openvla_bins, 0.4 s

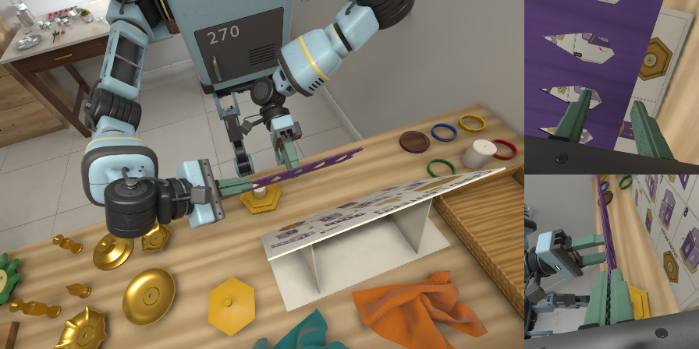R -35 20 517, 78 -14 61, 31 93 -18, 2. L 78 -8 618, 30 94 -18, -1 19 98, 45. Base. Camera 659, -13 -57 -81

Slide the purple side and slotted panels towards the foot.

108 144 125 93 144 137 1 123 108 127 139 126 129 70 128 128 128
